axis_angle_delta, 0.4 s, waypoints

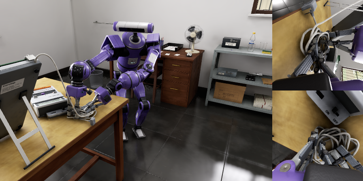R 765 -534 796, 16 -19 -97, -77 60 -24, 9. L 725 -466 791, 40 -82 -41, 19 -37 91, 0. Camera 1815 -474 1376, -88 26 -40, 28 96 1

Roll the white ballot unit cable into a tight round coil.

right position: -0.3 0.2 -0.1; rotation: 0.17 -0.18 -0.97 11.3; gripper: 0.6
left position: 0.0 0.0 0.0
